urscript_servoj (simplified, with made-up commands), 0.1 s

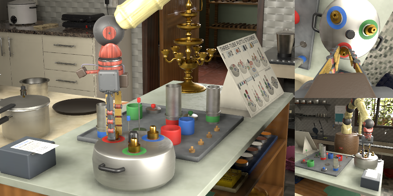R joints -38 41 23 62 0 54 -167, 605 451 126, -1 -1 -100, -43 90 0, 30. Torso joints 307. Base. Camera -153 1505 571, 50 -82 -26, -85 -52 -1
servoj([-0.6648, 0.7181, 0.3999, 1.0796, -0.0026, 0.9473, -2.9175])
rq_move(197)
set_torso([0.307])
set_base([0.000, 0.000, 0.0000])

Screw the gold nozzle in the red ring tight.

servoj([-0.6640, 0.7186, 0.3997, 1.0791, -0.0017, 0.9486, -2.4544])
rq_move(207)
set_base([0.000, 0.000, -0.0003])
